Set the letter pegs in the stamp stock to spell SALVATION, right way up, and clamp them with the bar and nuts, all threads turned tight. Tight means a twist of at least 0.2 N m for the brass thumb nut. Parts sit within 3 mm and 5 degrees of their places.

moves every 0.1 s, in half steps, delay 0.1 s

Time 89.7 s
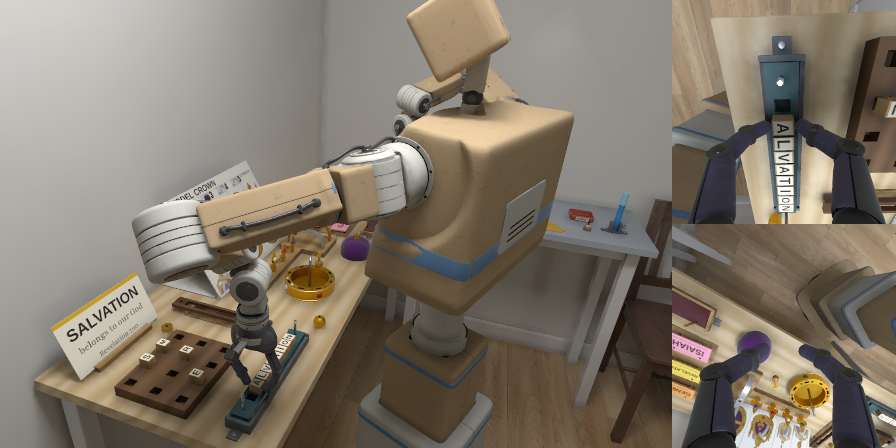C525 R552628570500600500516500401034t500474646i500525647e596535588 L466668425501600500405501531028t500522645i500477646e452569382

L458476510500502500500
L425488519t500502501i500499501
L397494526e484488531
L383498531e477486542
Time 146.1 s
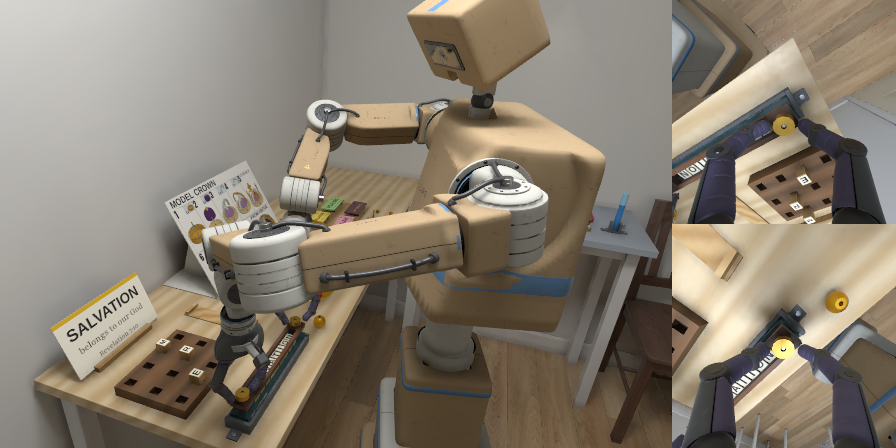C525 R482662469501600500589500545032t500475646i500524646e496559509 L462662412500600500432500426032t500525646i500476646e485570369

R501496502500384502500e500504502 L504496501500382500500e500502502
R502498500500386500500 L501496502500386500500e499496504
R504498501500386500500e501500494 L501498502500386500500e496498509
R504496501500386500500e500506502 L503496503500386500500e499498506
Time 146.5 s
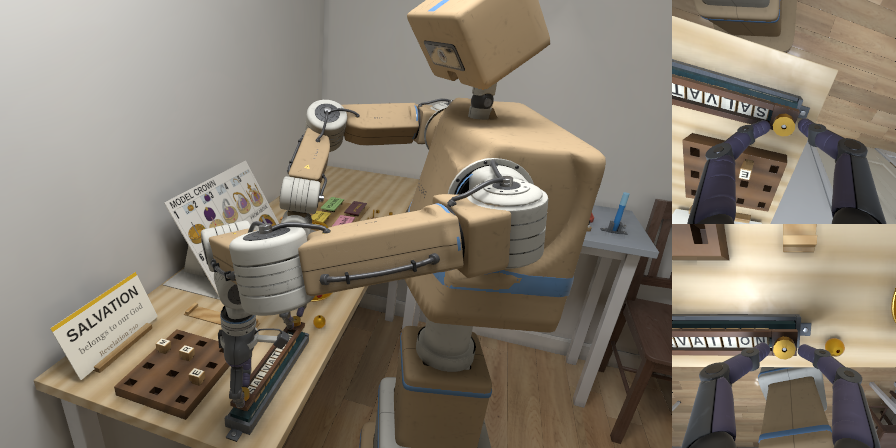C525 R482662469500600500526500597032t500475646i500524646e496558509 L462662412500600500509500400032t500525646i500476646e485570369

R504498501500388500500e499504498 L504496501500386500500
R501498502500384500500t500504500i500496500e501500496 L502496500500384500500t500495500i500504500e499504504
R501500502500386500500 L502500500500386500500
R503502503500390500500i500496500 L501502502500388500500t500495500i500504500
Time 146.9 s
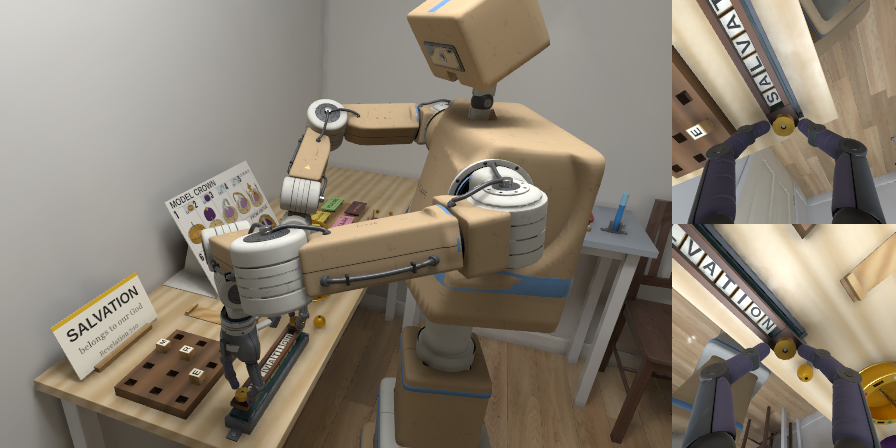C525 R482662469500600500447500585031t500476646i500523646e496558509 L462662412500600500580500440031t500524646i500476646e485570369

R504502501500418500500t500504500i500495500 L504502501500418500500t500499500i500504500
R504498501500448500500i500501500 L504498501500450500500t500499500i500501500
R502498500500496500500t500502499i500494498 L502496500500498502500t500491497i500512496
R501498502498538501500t500509496i500482493 L504498501500538500500t500483493i500523490e496488507
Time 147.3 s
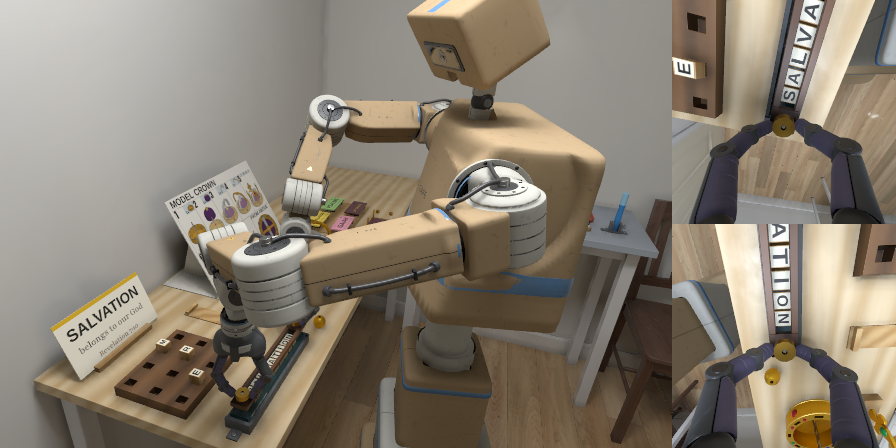C525 R482663469500600501408500538023t500481646i500521647e497555506 L462663412500600500600500496024t500520646i500480647e486574369

R501498502498578501500t500516493i500471487 L503498503500578500500t500478490i500530485
R503496503500606500500t500519492i500470486 L501496502500606500500t500480491i500529486
R504496501500618500500t500519492 L504496501500618500500t500479491i500529486
R504496501500620500500t500520492 L504496501500620502500
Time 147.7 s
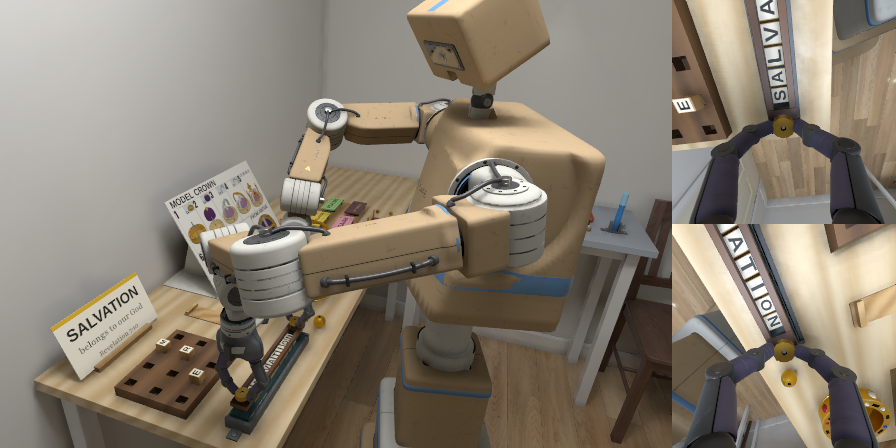C525 R482663469500600500437500578019t500482645i500518646e496559509 L462663412500600500586500449019t500517645i500482646e485571370

R504496501500622500500i500471486 L504496501500622500500t500480491e495474511
R504498501500620500500 L504496501500622500500
R503498503500620500500 L503496503500620500500
R503496503500624500500 L503496503500624500500
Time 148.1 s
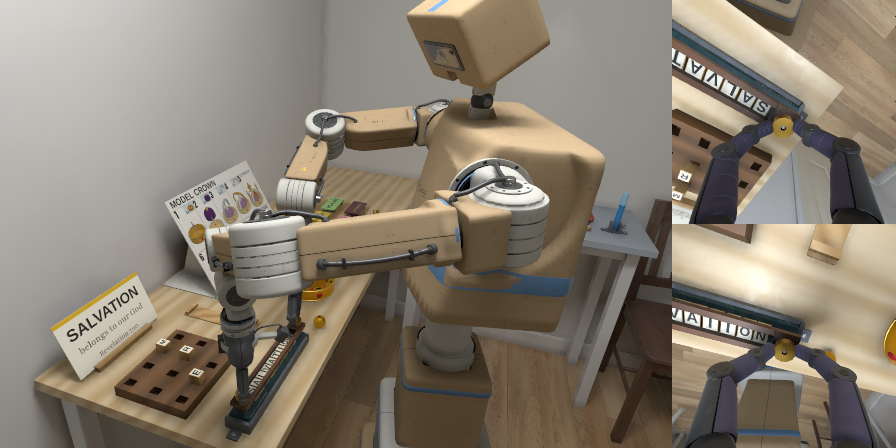C525 R482663469500600500519500598019t500483645i500518646e496565512 L462663412500600500516500401019t500517645i500482646e484566371

R504498501500624502500 L504496501500624500500e493476519
R504498501500624502500e502518507 L504496501500624500500
R504498501500622500500 L503496503500622500500
R504496501500622500500e501504496 L501496502500622500500
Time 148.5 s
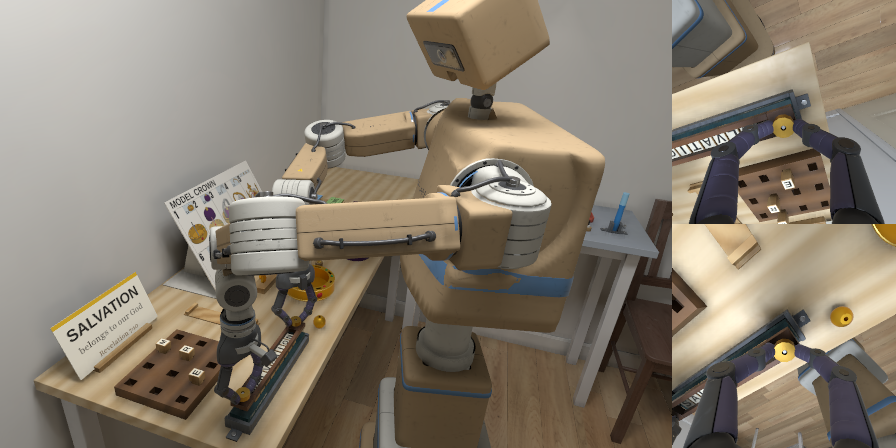C525 R482663469500600500589500546019t500483645i500518646e497570514 L462663412500600500433500426019t500517645i500482646e483561373

R504496499500620500500e501496496 L501496502500620500500e498490516
R504498499498622500500e499494496 L504496501500624500500e499498506
R504498499498622500500e500498498 L504496501500622500500e498502500
R504496499500622500500e500498498 L504496501500622500500
